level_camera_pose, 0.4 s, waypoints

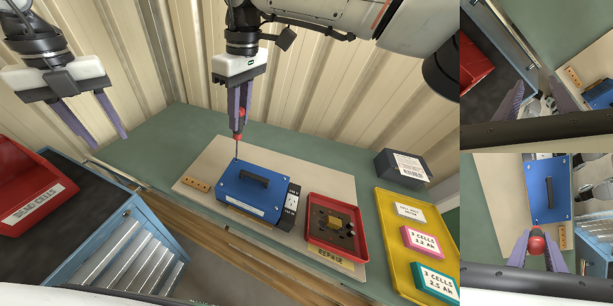R 23 239 358, 0 100 0, -68 0 -74, 29. L -301 241 294, 0 100 0, 82 0 57, 53. Base. Head 8 45. Camera 497, 0 71 71, 100 0 0
R506560339500600500432500426029 L425560323500600500582500557053 B500500500 E500500

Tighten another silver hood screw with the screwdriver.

R505561339500600500400500506000 L425560324
